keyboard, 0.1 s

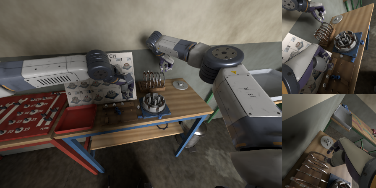R 160 320 623, -5 99 11, 98 3 19, 5, tips 15 32 124, 16 61 125, 6 44 74, -10 40 66, -21 39 59. L -63 328 372, 0 100 0, -53 0 -85, 4, tips 15 -33 125, 16 -60 125, 7 -44 75, -10 -40 66, -21 -39 60. Base. Camera 1306, 0 65 76, 100 0 0

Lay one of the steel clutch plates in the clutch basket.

R> f4 w1 x1 L> x1
